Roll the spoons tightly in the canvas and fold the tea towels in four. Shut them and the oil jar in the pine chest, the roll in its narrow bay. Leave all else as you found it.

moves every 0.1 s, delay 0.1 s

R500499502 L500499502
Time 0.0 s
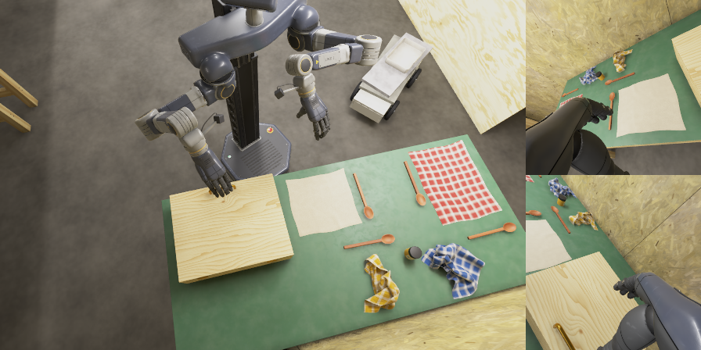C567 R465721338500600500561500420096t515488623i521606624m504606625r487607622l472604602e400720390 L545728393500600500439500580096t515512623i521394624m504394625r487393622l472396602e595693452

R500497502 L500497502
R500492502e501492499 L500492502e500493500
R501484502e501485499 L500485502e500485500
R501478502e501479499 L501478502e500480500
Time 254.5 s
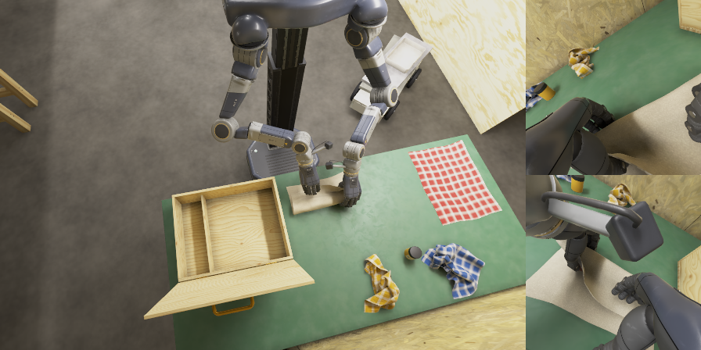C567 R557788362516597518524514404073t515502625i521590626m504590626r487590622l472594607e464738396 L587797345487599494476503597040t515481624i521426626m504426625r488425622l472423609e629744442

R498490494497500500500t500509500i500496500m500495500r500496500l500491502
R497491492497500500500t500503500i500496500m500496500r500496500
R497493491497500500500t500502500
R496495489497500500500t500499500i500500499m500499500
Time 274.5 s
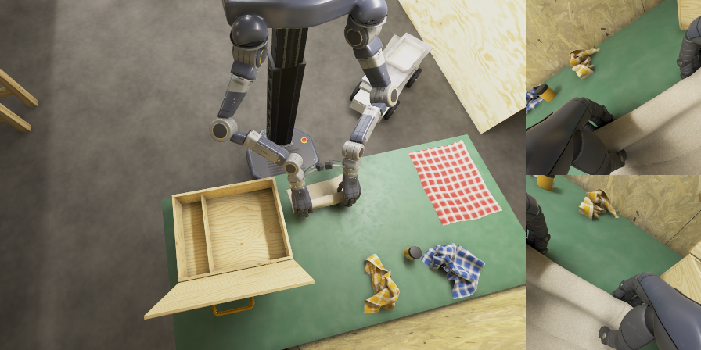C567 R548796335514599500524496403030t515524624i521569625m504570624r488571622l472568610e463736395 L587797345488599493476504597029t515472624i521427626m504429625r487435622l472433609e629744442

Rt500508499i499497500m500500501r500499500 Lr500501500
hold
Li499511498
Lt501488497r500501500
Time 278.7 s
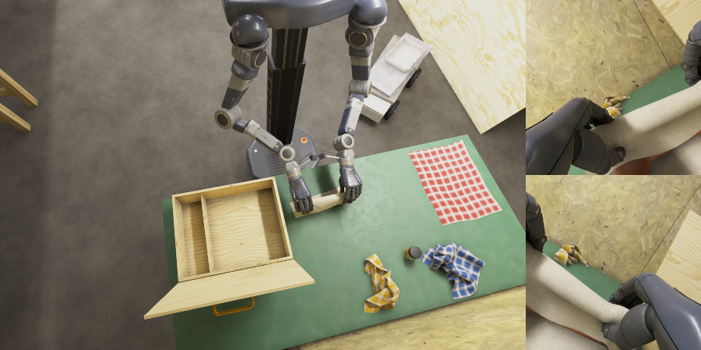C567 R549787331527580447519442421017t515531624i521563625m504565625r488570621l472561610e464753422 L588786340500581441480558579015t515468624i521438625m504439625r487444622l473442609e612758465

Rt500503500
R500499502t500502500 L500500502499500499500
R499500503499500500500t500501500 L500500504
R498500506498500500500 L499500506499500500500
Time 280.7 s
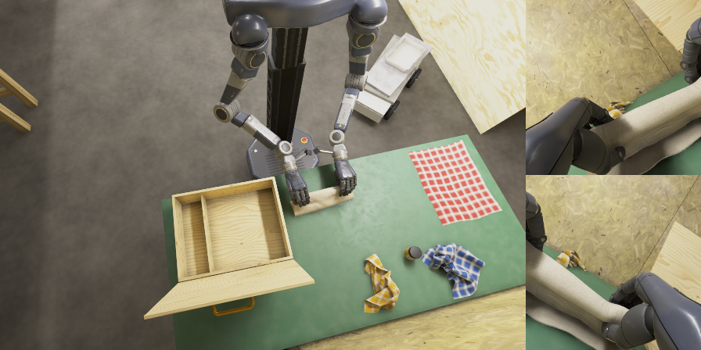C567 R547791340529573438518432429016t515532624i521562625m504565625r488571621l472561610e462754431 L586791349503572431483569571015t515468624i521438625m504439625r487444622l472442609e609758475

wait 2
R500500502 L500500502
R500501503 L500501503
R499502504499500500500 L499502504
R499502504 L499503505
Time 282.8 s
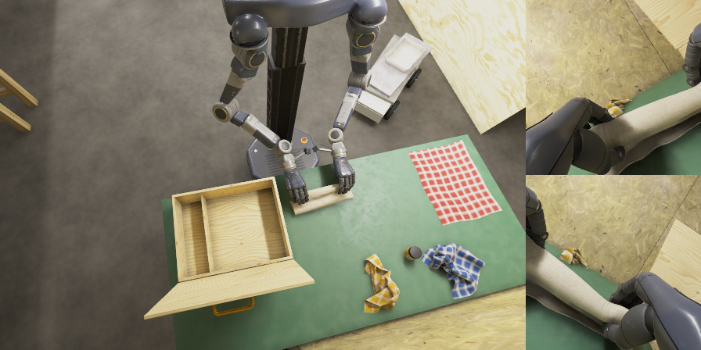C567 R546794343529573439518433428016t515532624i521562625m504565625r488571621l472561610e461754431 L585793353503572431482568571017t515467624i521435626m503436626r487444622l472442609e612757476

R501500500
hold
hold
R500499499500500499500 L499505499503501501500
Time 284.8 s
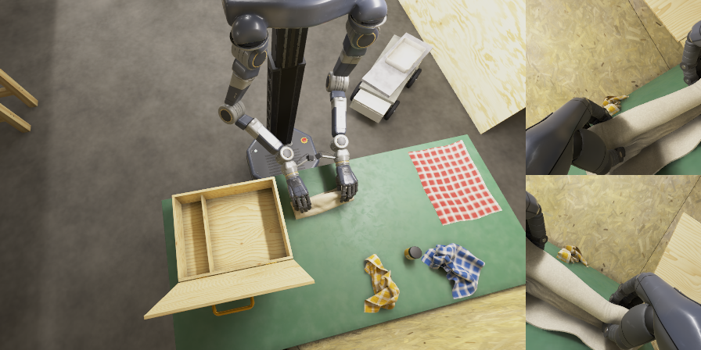C567 R548794335529575441518435426016t515532624i521562625m504565625r488571621l472561610e467756430 L587794344501577436481563575017t515468624i521434626m504438626r487444622l472442609e587761474

hold
hold
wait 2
R499499502
hold
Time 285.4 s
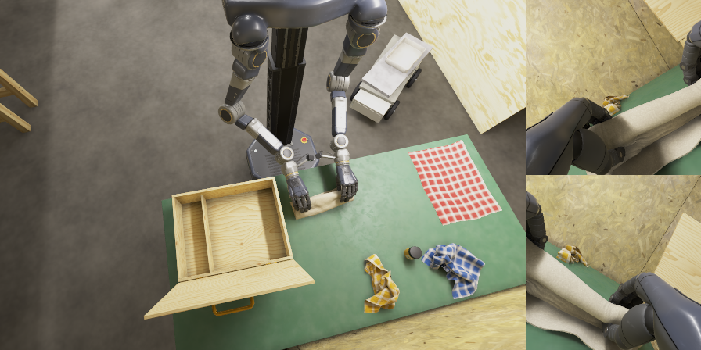C567 R548794335530575441518435426016t515532624i521562625m504565625r488571621l472561610e467756431 L587794344501577436481563575017t515468624i521434626m504438626r487444622l472442609e588761474

hold
hold
R501500499501500501500i500501500 L500501500501500500500t500499500l500499500e494499498
R501499497502499501500t500498500i500502500m500501500r500499500l500503500 L500501499502500500500t500501500i500502499m500499499r500496500l500495500e488499497
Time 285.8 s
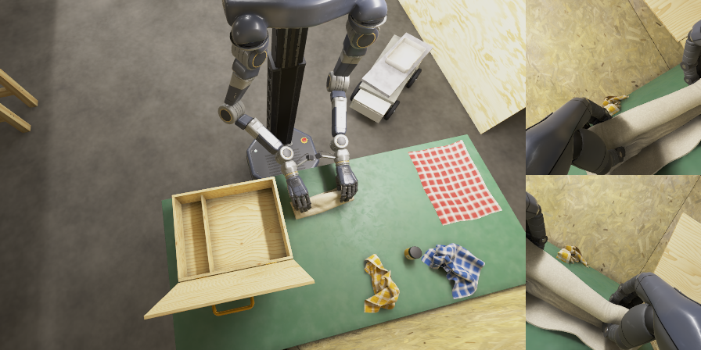C567 R548794335529575441518435426016t515532624i521562625m504565625r488571621l472561610e467756431 L587794344501577436482563575017t515468624i521434626m504438626r487444622l472442609e588761474

R501499497502499501500t500496500i500504500m500502500r500497500l500507500 L501501498502499501500t500504500i500500499m500497499r500491500l500492500
R501498497502499501500t500494500i500505500m500503500l500508500 L501500498t500505500i500499499m500496500r500490500l500492500
R501498496502499501500r500499500l500507499 L501499498502499500500t500506501i499498500m500495501r500492500l500492500
R501498496502499500500t500496500i500504500m500503500r500501500l500505499 L501498498t500505500i499497500m500495500r500494500l500494500
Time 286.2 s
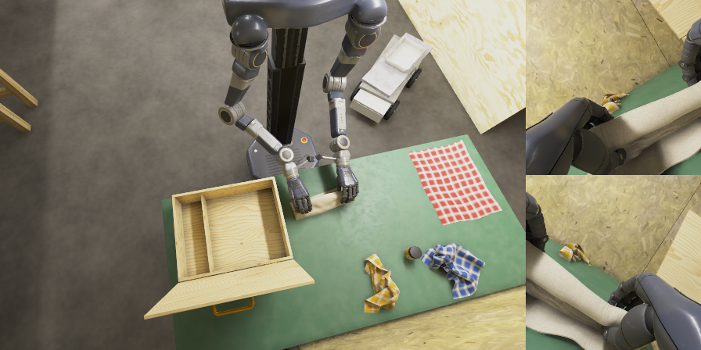C567 R549794333529578445520438424026t514527624i521567625m504567625r488569621l472569610e467756428 L587794343502579438480561577024t515473624i521433625m504434625r487434622l472433609e583760472

R501499497502499500500t501497500r500502500 L502498499501499500500i500497500l500495500
R501499497502499501500t501496500i500504500m500504500r500503500l500504500 L500499499501499500500t500502500m500497500r500497500l500497500
R501498497 L501499498502499500500t500502500i500497500m500497500r500497500l500497500
R502498497502499501500t500496500i500504500m500504500r500504500l500504500 L501499498t500504500i500496500m500496500r500496500l500496500
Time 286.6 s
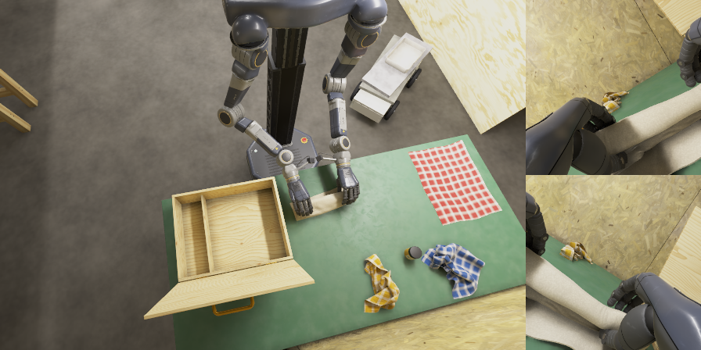C567 R549794331529580447522441422034t515522624i521571625m504571625r488572621l472574609e467755425 L588794342503580440479559578032t515477624i521430625m504430625r487429622l472428609e583760471

R502499495502499501500 L502498497502499501500e494499494
R502498494502499501500t500496500i500504500m500504500r500504500l500504500 L502499496502499501500t500504500i500497500m500497500r500497500l500496500e491499492
R502499494503499501500 L502499495502499501500t500503500i500497500m500497500r500497500l500497500e488498491
R502498494t500496500i500503500m500504500r500504500l500504500 L501499496503499501500t500504500i500496500m500496500r500496500l500496500e485497491
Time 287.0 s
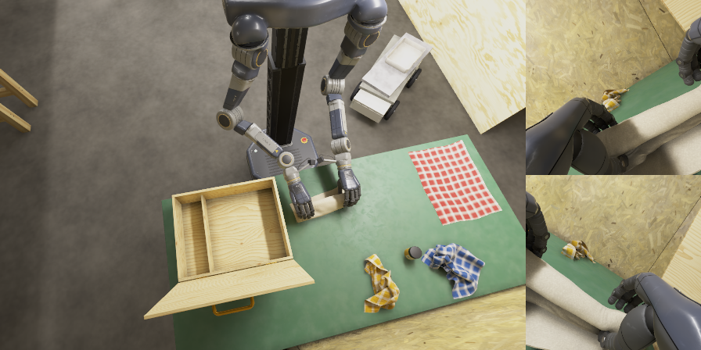C567 R550793329529582450524444421041t515519624i521575625m504575625r488575621l472578609e466753421 L589794340502582442477557579040t515480624i521426625m504426625r487426622l472424609e581760469

R502498494502499500500i500503500 L502498496503499501500l500497500e483496490
R503499495503499501500t500496500i500504500m500504500r500504500l500503500 L502498496502500500500t500504500i500497500m500497500r500497500l500496500e481495489
R503499494503499501500l500503500 L503499496502499500500t500504500i500497500m500497500r500497500l500497500e478494487
R503498494502499501500t500496500i500503500m500503500r500504500l500504500 L502499495503499500500i500496500m500496500r500496500l500497500e476492486
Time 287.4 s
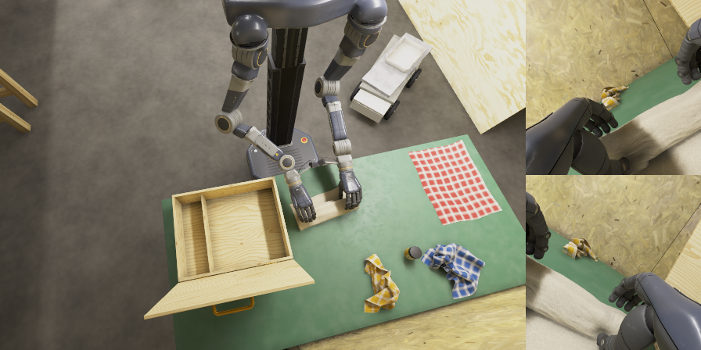C567 R551793326528584455525448419050t515514624i521580625m504580625r487580621l472582609e465749413 L590793338502584446475553581049t515485624i521422625m503421625r487421622l472419609e571758463

R502498494502499501500i500503500m500503500 L502499495503499500500t500503500i500496500m501496500r500496500l500497500e470488482
R502498495502499501500 L502499496502499501500e467484481
R501499497 Lm500499500e478488487
R500499500501500500500 Lt500501500
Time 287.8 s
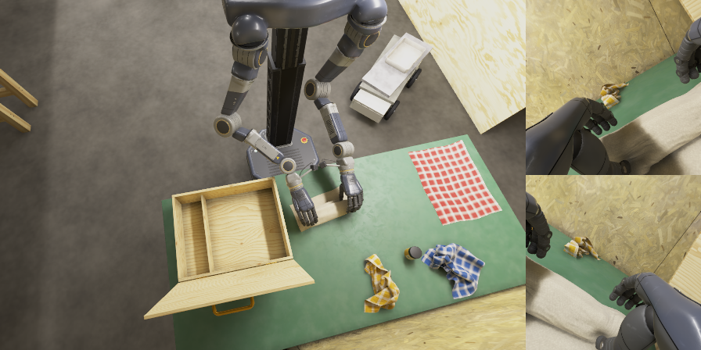C567 R552793323528586457527450418056t515511624i522582625m504582625r487583621l472585609e465747408 L590793336501586449473550583056t515488624i521418625m504418625r487417622l472416609e560752457

R501499501
hold
hold
L500500501
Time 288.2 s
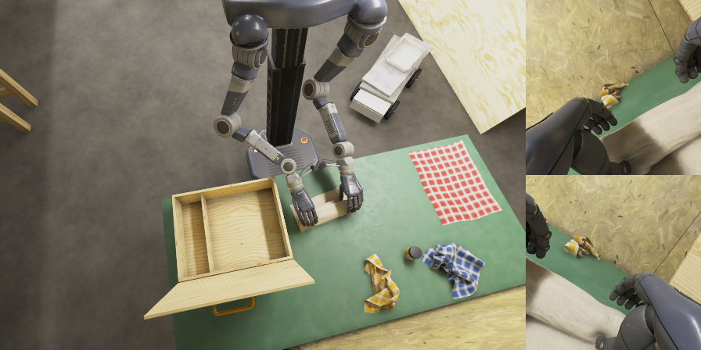C567 R552793323528586458527451417056t515511624i522582625m504582625r487583621l472585609e465746408 L590793336502586449474550583056t515489624i521418625m504418625r487417622l472415609e560752457

hold
L500499501501500500500e494496495
R501499500 L501499500e486491490
R502499498 Le487491491
R502499496
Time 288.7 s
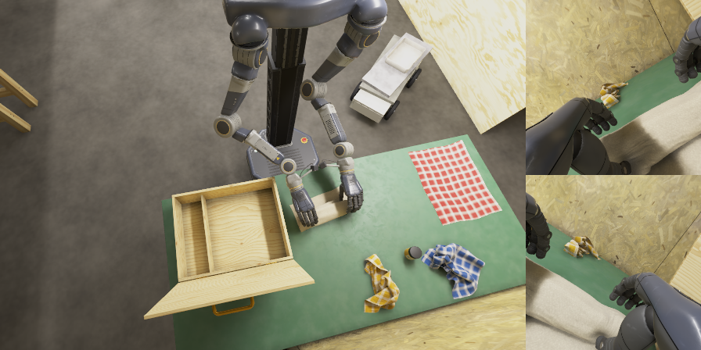C567 R553793322528586458527451417056t515511624i522582625m504582625r487583621l472585609e466746407 L590793335502586450474549583056t515489624i521418625m504418625r487417622l472415609e556750454

R501499498500499500500
R501499500
R500499501500500500500
hold
hold
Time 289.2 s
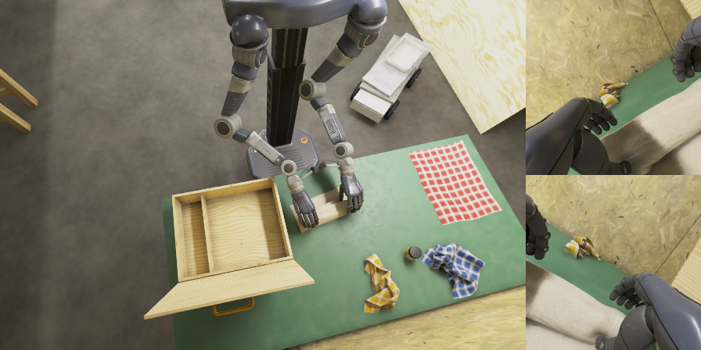C567 R553793322528586458528451417056t515511624i522582625m504582625r487583621l472585609e466746406 L590793335502586450474549583056t515489624i521418625m504418625r487417622l472416609e555749454

hold
Le505503502
L500499502
hold
hold
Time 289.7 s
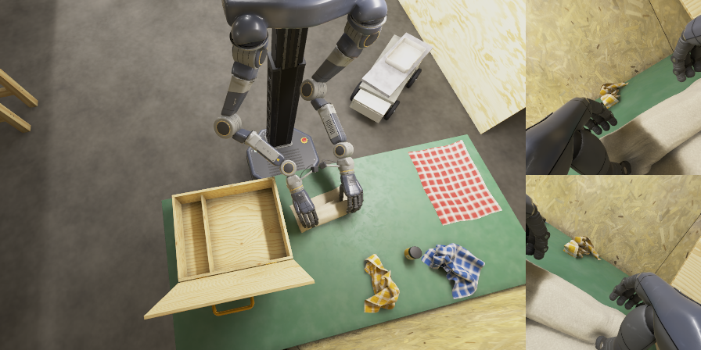C567 R553793321528586458528451417056t515511624i522582625m504582625r487583621l472585609e466746406 L590793335502586450474549583056t515489624i521418625m504418625r487417622l472416609e556750455

hold
R500500502
R500500504 L500500503 B502500500
R500499506 L499499506 B505500500
R499499508 L499499508 B508500500
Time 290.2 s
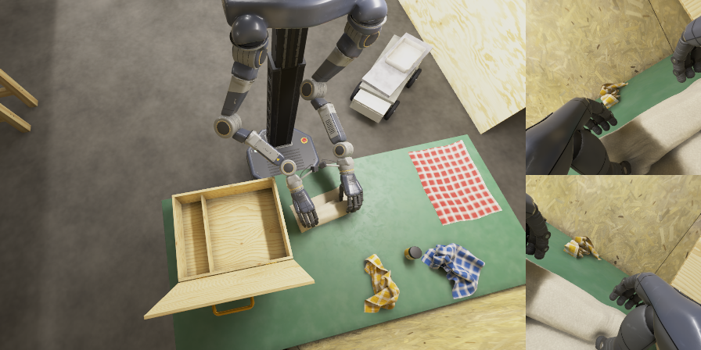C567 R553793322528586458527451417056t515511624i522582625m504582625r487583621l472585609e466746406 L590793336502586449473549583056t515489624i521418625m504418625r487417622l472416609e556750455

R498500510 L498500510 B509500500
R498500511 L498500512 B511500499
R497499513 L497500514 B513500499
R497499515 L497499515 B514500499
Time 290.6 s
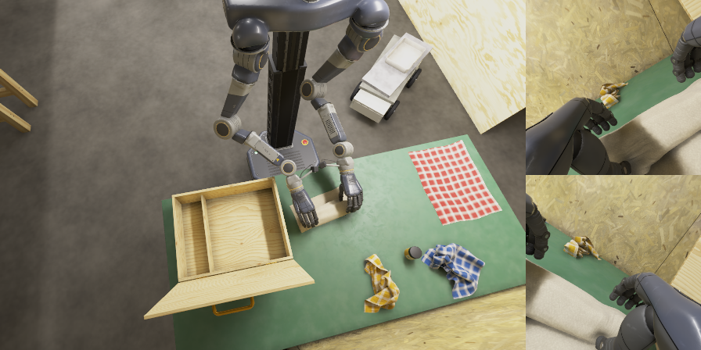C567 R552793322528586458527451417056t515511624i522582625m504582625r487583621l472585609e465748406 L590793336502586449474549583056t515489624i521418625m504418625r487417622l472416609e557751455

R497499516 L497500515 B514500500
R497500516 L497500516 B515500500
R497500517 L497499517 B516500500
R497500516e494501510 L497499516 B516500499
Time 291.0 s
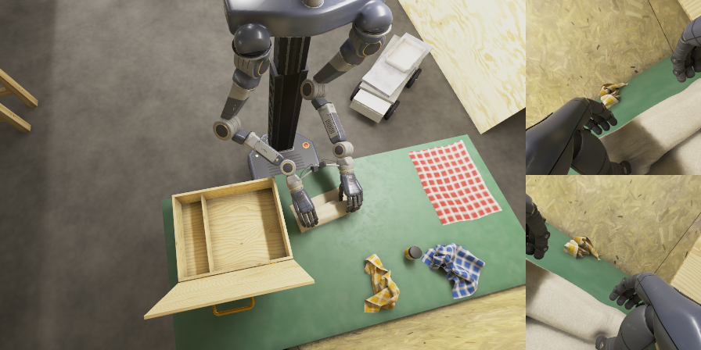C567 R552793322528586458527451417056t515511624i522582625m504582625r487583621l472585609e464750406 L590793336502586449474549583056t515489624i521418625m504418625r487417622l472416609e558751456

R497499515 L497500515 B515500499
R497499514 L497500514 B514500499
R497500514 L497499514 B512500500
R498500513 L497499513 B511500500
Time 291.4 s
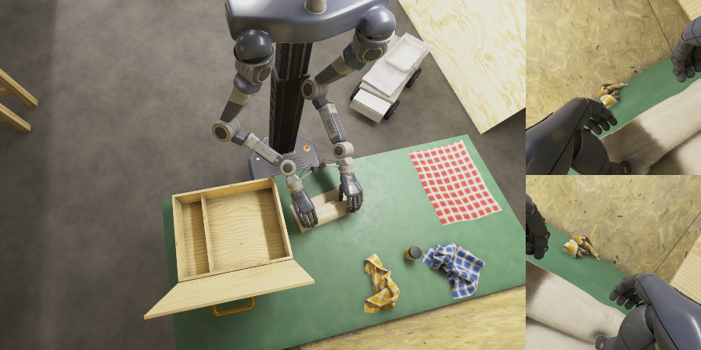C567 R552793322528586458527451417056t515511624i522582625m504582625r487583621l472585609e463750405 L590793336502586450474549583056t515489624i521418625m504418625r487417622l472416609e558751456

R498499511 L498500511 B509500500
R499499508 L499500508 B507500499
R499500505 L500500505 B505500500
L499499503
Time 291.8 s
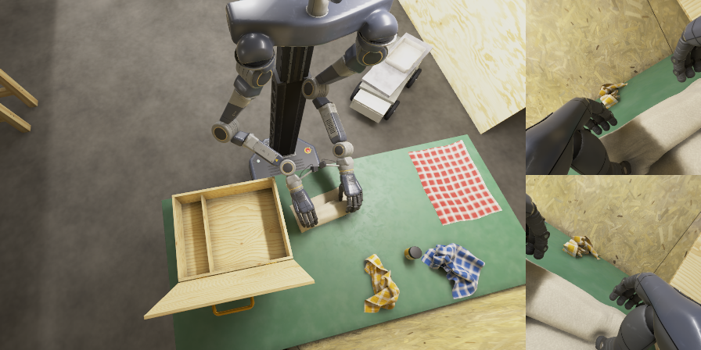C567 R552793322528586458527451417056t515511624i522582625m504582625r487583621l472585609e463751405 L590793336501586450474549583056t515489624i521418625m504418625r487417622l472416609e559750456

R500499502 L500499502
hold
hold
hold
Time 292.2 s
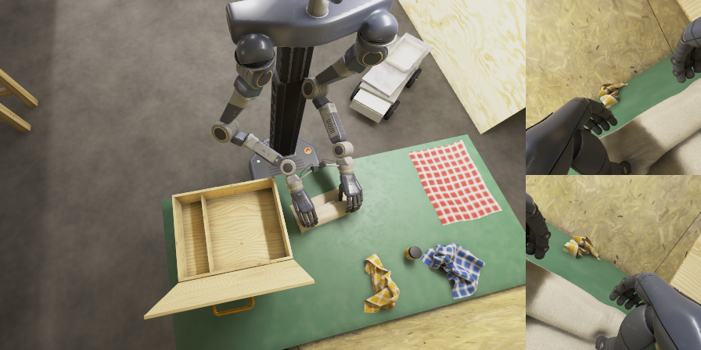C567 R552793322528586458527451417056t515511624i522582625m504582625r487583621l472585609e463751404 L590793336501586450474549583056t515489624i521418625m504418625r487417622l472416609e559750456

hold
R501500500 L501500500
R501499499 L501499499
R502499498 L502499498500499500500
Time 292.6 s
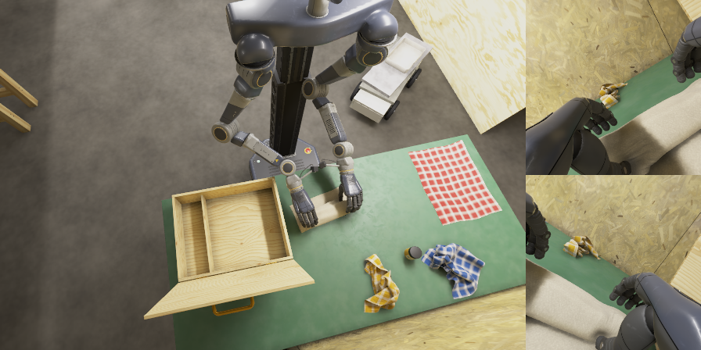C567 R552793322528586458527451417056t515511624i522582625m504582625r487583621l472585609e463751404 L590793336501586450474549583056t515489624i521418625m504418625r487417622l472416609e559750456

R502499498500499500500 L502499497
R502500498501499500500 L502500497501499500500
R502500496 L503500497
R502499496 L503499497500499501500
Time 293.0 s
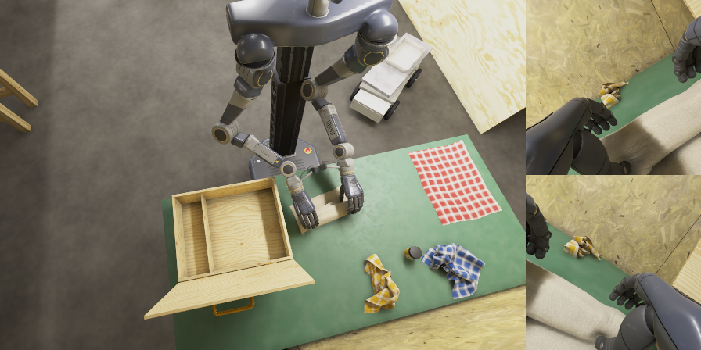C567 R553793320528587459528452417056t515511624i522582625m504582625r487583621l472585609e463750402 L591793334502587451473548583056t515489624i521418625m504418625r487417622l472416609e557749453

R503499497500499500500 L503499497500499501500
R502499497 L502499497
R502500498501499501500 L502499497500499500500
R502500497 L503500497
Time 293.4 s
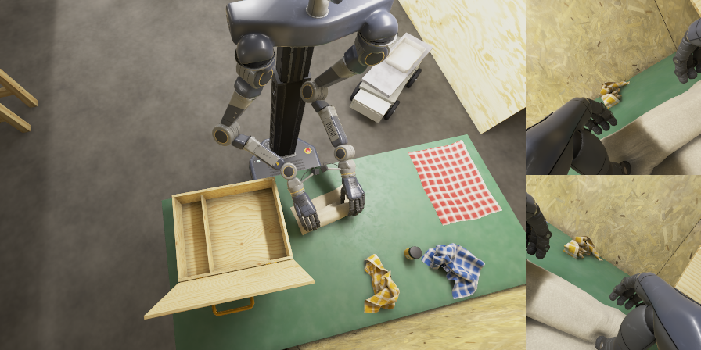C567 R554793318529587460529453417056t515511624i522582625m504582625r487583621l472585609e464750399 L592793332502587451471548583056t515489624i521418625m504418625r487417622l472416609e556749450

R502499497 L502500496500499500500
R502499498500499500500 L502499497501499500500
R502499499 L502499499
hold
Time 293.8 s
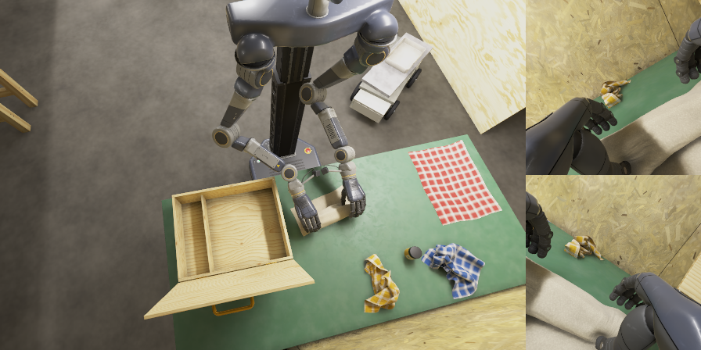C567 R555793317529588461530453417056t515511624i522582625m504582625r487583621l472585609e464749397 L593793330503588452470547583056t515489624i521418625m504418625r487417622l472416609e555748447

hold
hold
hold
hold
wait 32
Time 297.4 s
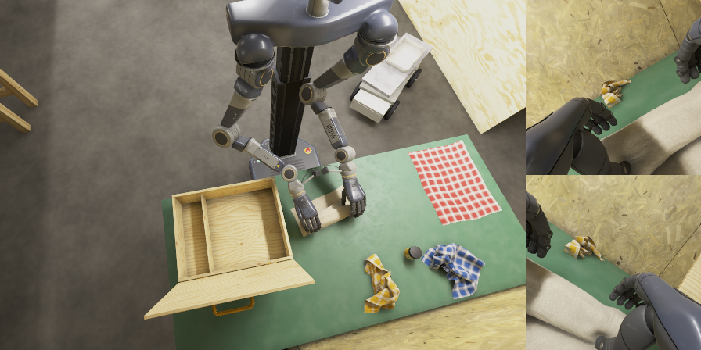C567 R555793317529587461530453417056t515511624i522582625m504582625r487583621l472585609e464749397 L593793330503588452470547583056t515489624i521418625m504418625r487417622l472416609e555748448

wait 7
R501500499503500501500t500498500i499502500m500502500r500503500l500502500 L501500500502499501500t500501500i500499500m500498500r500498500l500498500
R502500497505499502500t500496500i499504500m500504500r500504500l500504500 L501501499505499502500t500503500i500497500m500497500r500497500l500497500
R502500496506499502500t500495500i500504500m500504500r500505500l501502501 L501501498506499503500
R502500497507499502500i500503500m500503500l500503500 L502500497506499503500t500504500i500496500m500497500r500497500l501497500
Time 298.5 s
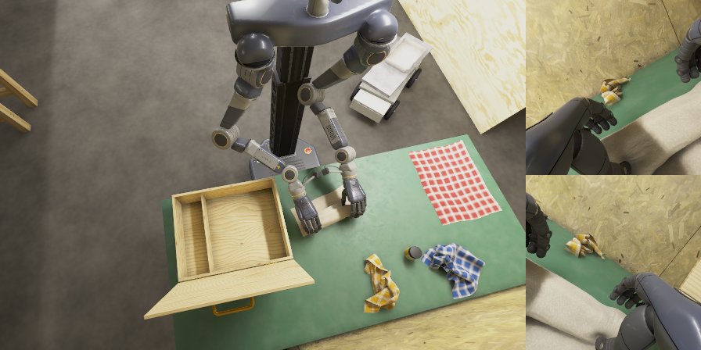C567 R555793316528589464531457415059t515509624i521584625m504584625r487585621l472587609e464747393 L593793330502589455469543585058t515490624i521417625m504416625r487416622l472413609e553746445

R502500497507499502500t500496500i500504500m500504500r500504500 L502500498506499502500
R502500497506498503500i500504500l500504499 L502500499506499502500t500503500i500497500m500497500r500497500
R502500498506499503500t500495500i500505500m500505500r500505500l500505498 L502500499506499502500l500499500
R503499498506499502500t500496500 L502500498507499503500l500499500
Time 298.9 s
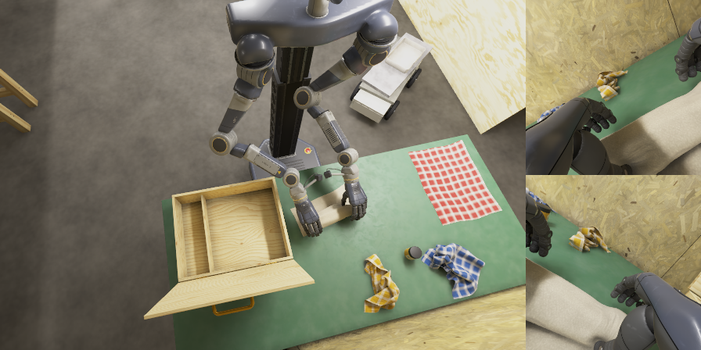C567 R556794315525593474534467412069t515505624i521589625m504589625r487590621l473590609e463741383 L593794329499593464466534588066t515493624i521413625m504413625r487413622l473411609e548741436

R503500498507499503500r500502500 L502501498508499503500
R502502499508499504500t500499500 L502502499508499503500
R501503499509499504500e505478475 L501503500508499504500e500492482
R502503500509498503500 L501502499509499504500e512510494
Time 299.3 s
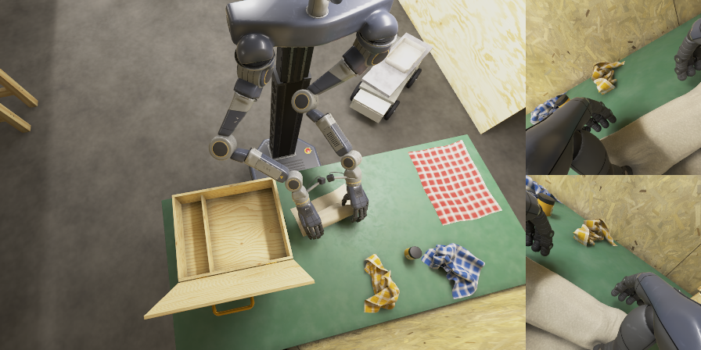C567 R556795314521597485537478410076t515501624i521592625m504592625r487593621l473594607e464734375 L594795328495597474463522590068t515495624i521412625m504412625r487412622l473410609e544734426

R502502500509498504500 L502503500509499504500e530532510
R502502500509499504500 L501503503506499502500e528530514
R502503499509499504500 L500502504502499501500e518518510
R501503500508499503500 Le508508504
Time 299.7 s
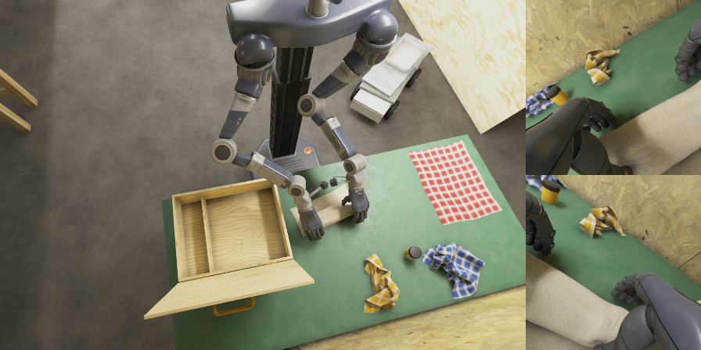C567 R557796314515599501540495408076t515501624i521592625m504592625r487593621l472594607e468723364 L594796329491599486461509592068t515495624i521412625m504412625r487412622l473410609e554744429

R501501500505500502500
R500500501502500501500
R500499501
hold
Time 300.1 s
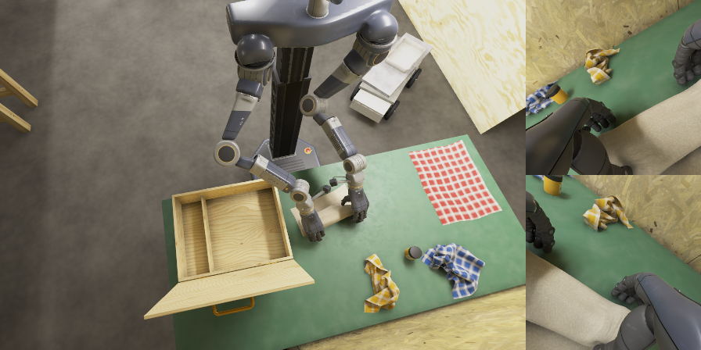C567 R557797314512599507540502409076t515501624i521592625m504592625r487593621l472594607e470721362 L594796329491599486461509592068t515495624i521412625m504412625r487412622l473410609e554745430

hold
hold
L500493502
L500484504498500499500
L501475506497500499500
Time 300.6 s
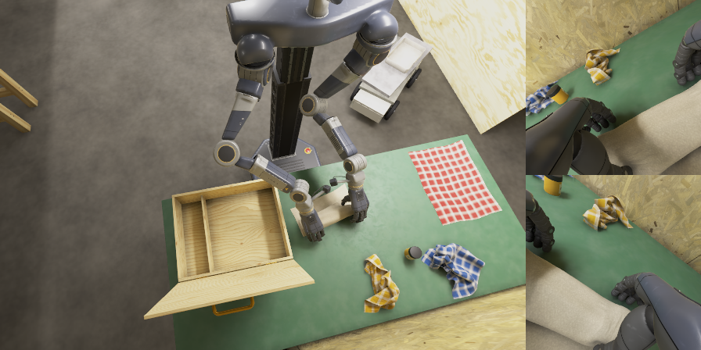C567 R557797314512599507540502409076t515501624i521592625m504592625r487593621l472594607e470721362 L593794329491599486461510591068t515495624i521412625m504412625r487412622l473410609e554744431

L502470508497501499500
L503467509497501499500
L504467511497501498500
L506468512
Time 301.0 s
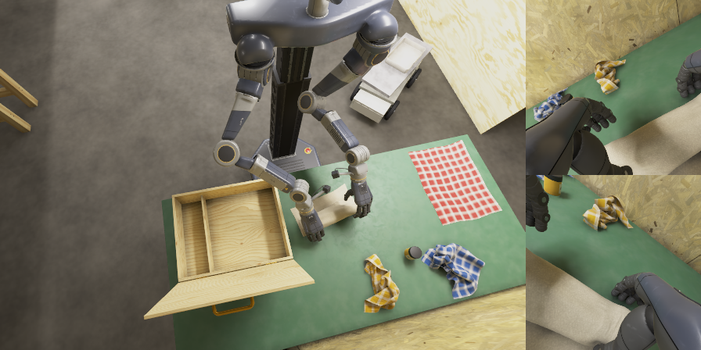C567 R557797314512599507540502409076t515501624i521592625m504592625r487593621l472594607e470721362 L594781332493598481462515591068t515495624i521412625m504412625r487412622l473410609e552744434

L507469513498501499500
L507469513497501499500
L507470513
L506475511498500500500
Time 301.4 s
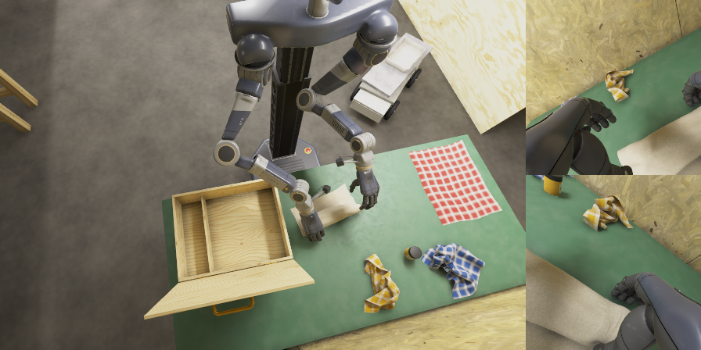C567 R557797314512599507540502409076t515501624i521592625m504592625r487593621l472594607e470721362 L597768337494597477463519591068t515495624i521412625m504412625r487412622l473410609e551743435

L505482508
L503490505
hold
hold
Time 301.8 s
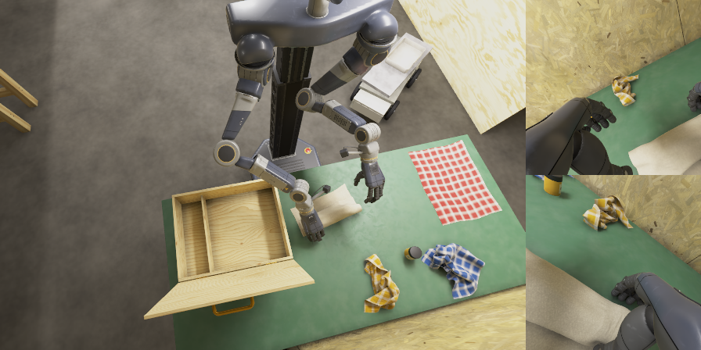C567 R557797314512599507540502409076t515501624i521592625m504592625r487593621l472594607e470721362 L599761339494597476463520591068t515495624i521412625m504412625r487412622l473410609e550743434

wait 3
L501500501
hold
L501500501
hold
hold
L500500502
L499502502e504504503
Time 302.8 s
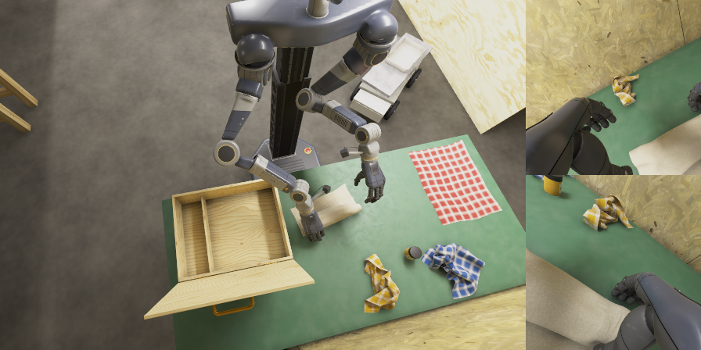C567 R557797314512599507540502409076t515501624i521592625m504592625r487593621l472594607e470721362 L599761339494597476463520591068t515495624i521412625m504412625r487412622l473410609e550743434

L498504504500500501500e507506505
L496507505501501502500e508507507
L495510507502500503500e510509510
L493513509502500504500e513511513
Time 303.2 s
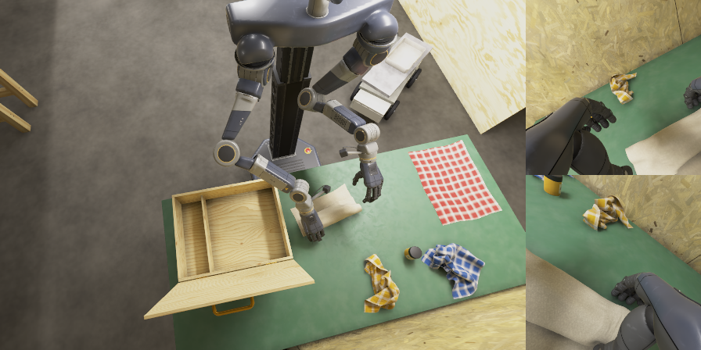C567 R557797314512599507540502409076t515501624i521592625m504592625r487593621l472594607e470721362 L597764341493597477463519591068t515495624i521412625m504412625r487412622l473410609e553745437

L493515510502500504500e517514516
L494516511503499505500e522515517
L495517512503499505500e526515517
L496517513503499505500e531516518
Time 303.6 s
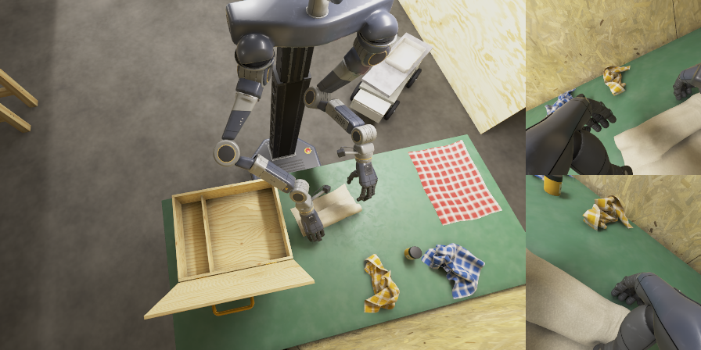C567 R557797314512599507540502409076t515501624i521592625m504592625r487593621l472594607e470721362 L594772345485597481461512591068t515495624i521412625m504412625r487412622l473410609e563752446

L498516513504498505500e536516516
L500514511504497505500e540514514
L502512509503497505500e544512511
L504510506502498505500e548510507
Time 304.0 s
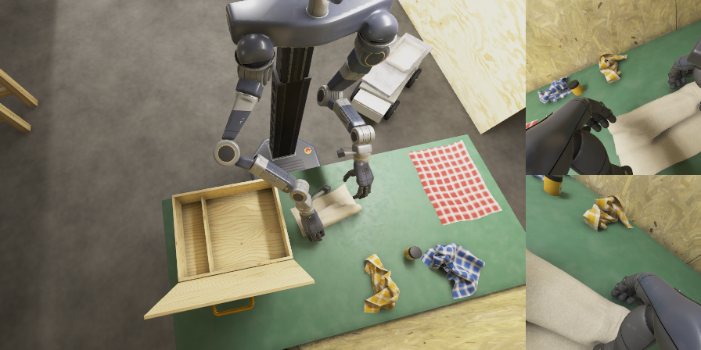C567 R557797314512599507540502409076t515501624i521592625m504592625r487593621l472594607e470721362 L593777349480597485458505590068t515495624i521412625m504412625r487412622l473410609e575757452

L505507503502498504500e552507502
L505505501503498503500e554503497
L504504498503500502500e555499492
L503503495503501500500e555495487
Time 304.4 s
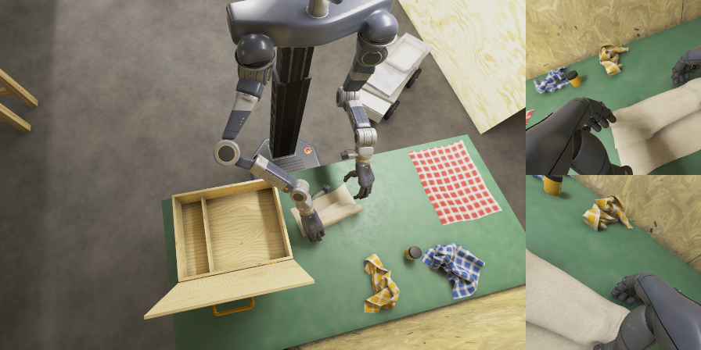C567 R557797314512599507540502409076t515501624i521592625m504592625r487593621l472594607e470721362 L595780350475596488455499589068t515495624i521412625m504412625r487412622l473410609e597761453

L503502493503502499500e553492482
L502501491503503498500e549488477
L503499489503503498500e545485474
L503497487502503497500e541482471
